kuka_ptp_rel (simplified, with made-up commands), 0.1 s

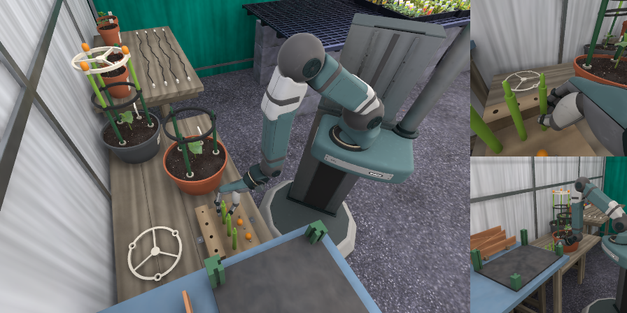R joints 46 46 137 -55 54, 412 -313 77, 64 4 -77, 6 -100 0, 10, tips 15 32 125, 24 57 126, 6 56 126. Torso joints 511. Base. Camera 756 -117 813, -61 -28 -74, -42 91 1

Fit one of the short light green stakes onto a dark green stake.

GRIP(0.0)
SET_thumb({thumb_x 1.0, thumb_y 5.8, thumb_z -1.0})
SET_index({index_x -0.2, index_y -2.0, index_z -0.2})
SET_middle({middle_x -1.0, middle_y -1.3, middle_z -0.8})
